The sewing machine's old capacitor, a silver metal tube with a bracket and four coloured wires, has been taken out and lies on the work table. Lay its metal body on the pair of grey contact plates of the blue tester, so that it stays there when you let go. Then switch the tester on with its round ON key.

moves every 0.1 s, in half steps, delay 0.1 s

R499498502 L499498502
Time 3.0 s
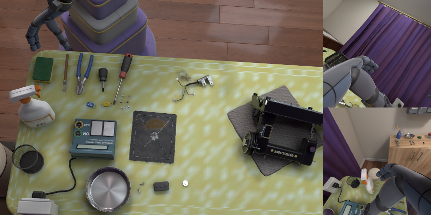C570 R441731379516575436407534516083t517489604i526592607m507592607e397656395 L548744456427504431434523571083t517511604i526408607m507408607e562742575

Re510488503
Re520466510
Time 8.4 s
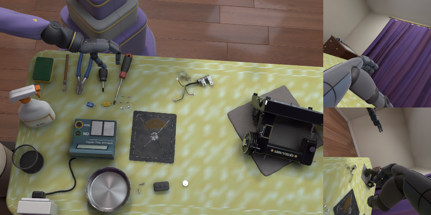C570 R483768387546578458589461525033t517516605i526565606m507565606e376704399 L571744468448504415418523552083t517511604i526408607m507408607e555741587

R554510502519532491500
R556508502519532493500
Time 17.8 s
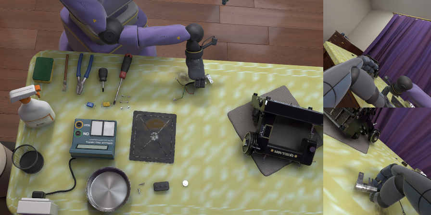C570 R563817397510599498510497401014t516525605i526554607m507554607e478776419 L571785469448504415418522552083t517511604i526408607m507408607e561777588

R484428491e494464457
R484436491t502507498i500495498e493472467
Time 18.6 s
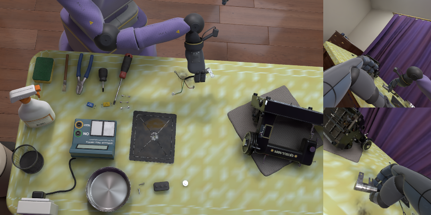C570 R560800395511599499510498401013t516525605i526554606m507554606e476768409 L571785469448504415418522552083t517511604i526408607m507408607e561777588

R496496501
R496494499
R497490497e503502505
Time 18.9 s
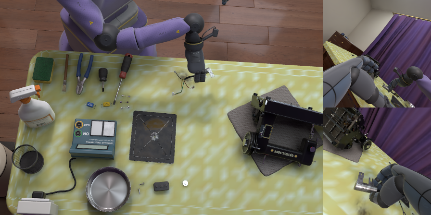C570 R559800395511599499510498401013t516525605i526554606m507554606e476768409 L571785469448504415418522552083t517511604i526408607m507408607e561777588

R497484495500498500500e503506509
R496480493e502508509
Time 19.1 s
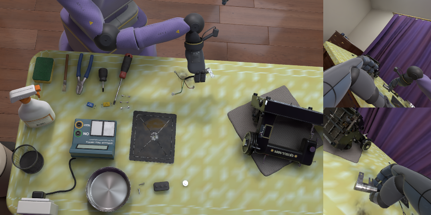C570 R559799394511599499510498401013t517525605i526554606m507554606e476769410 L571785469448504415418522552083t517511604i526408607m507408607e561777588

R491476487500500500500e502510509
R487474479500502500500e501512511
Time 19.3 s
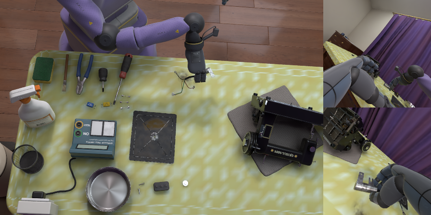C570 R559796393510599499510498401013t517525605i526554606m507554606e476770411 L571785469448504415418522552083t517511604i526408607m507408607e561777588

R481470471500504500500e499512510
R474470463500506500500e495514509
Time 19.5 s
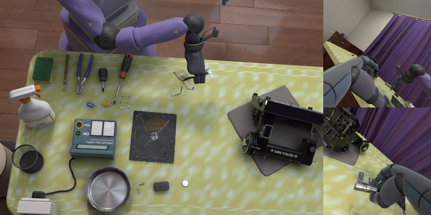C570 R558794390510599499510498400013t517525605i526554606m507554606e476771412 L571785469448504415418522552083t517511604i526408607m507408607e561777588

R463474451500508500500e491518508
R449478441500512500500e486520506
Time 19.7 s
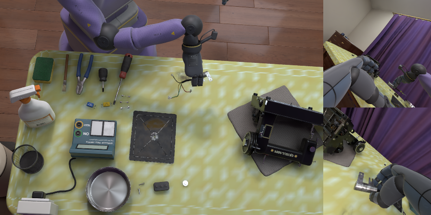C570 R555790386511599498507498400013t517525605i526554606m507554606e475773413 L571785469448504415418522552083t517511604i526408607m507408607e561777588

R435480432500516500500e482522505
R424486427499520502500e477526506
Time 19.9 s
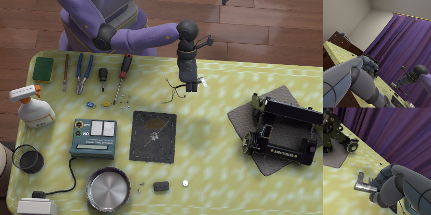C570 R549788379511599498502498400013t517525605i526554606m507554606e474775413 L571785469448504415418522552083t517511604i526408607m507408607e561777588

R410496425498522501500e475530507
R399504426498524499500e468534509
